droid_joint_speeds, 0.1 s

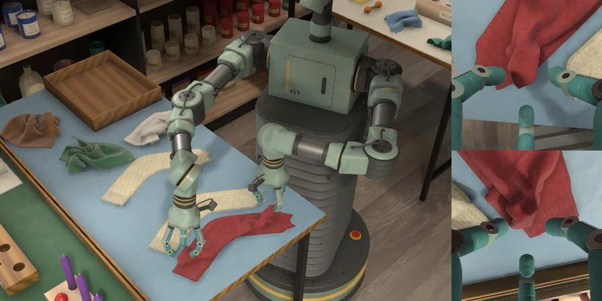R joints 88 12 -88 46 -127 92 158, 713 -127 55, 24 3 -97, 85 49 22, 45, tips 0 -30 147, 26 15 147, -26 15 146. L joints 89 18 -88 105 -127 112 -25, 446 25 67, 0 0 -100, 24 -97 0, 50, tips 0 33 147, 28 -17 146, -28 -17 147. Torso joints 282. Base. Camera 1600 472 1315, -68 -35 -65, -44 90 -2

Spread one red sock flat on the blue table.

[-0.15, -0.02, 0.02, -0.05, -0.03, -0.15, 0.05, 0.69, 0.000, 0.000, 0.000, 0.000, 0.000, 0.000, 0.000, 0.000, 0.000, -0.16, 0.01, -0.08, 0.00, -0.12, -0.13, 0.06, 0.65, 0.000, 0.000, 0.000, 0.000, 0.000, 0.000, 0.000, 0.000, 0.000, 0.000, 0.000, 0.000, 0.00]
